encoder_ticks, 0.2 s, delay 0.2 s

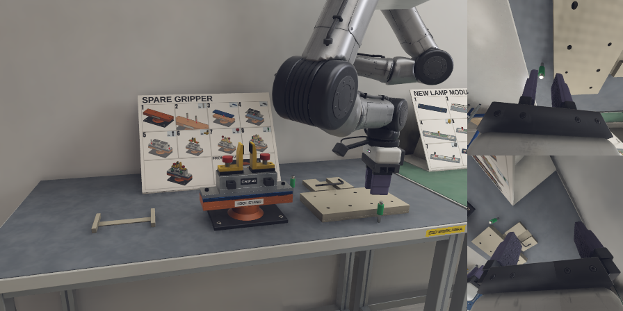R joints -40 0 0 140 -1 -87 0, 188 -233 209, 22 0 -97, 0 -100 0, 94. L joints 24 26 -126 117 5 -83 -49, 1 104 90, 0 0 -100, 16 -99 0, 27. Torso joints 652. Base. Camera 179 923 392, 19 -94 -28, -98 -20 0
1594,2043,2046,3639,2041,1060,2046,94,2321,2346,613,3383,2108,1102,1486,27,652,0,0,2048

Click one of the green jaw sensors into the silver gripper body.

1593,2043,2046,3639,2042,1060,2046,94,2318,2343,613,3363,2107,1120,1485,27,651,0,0,2048
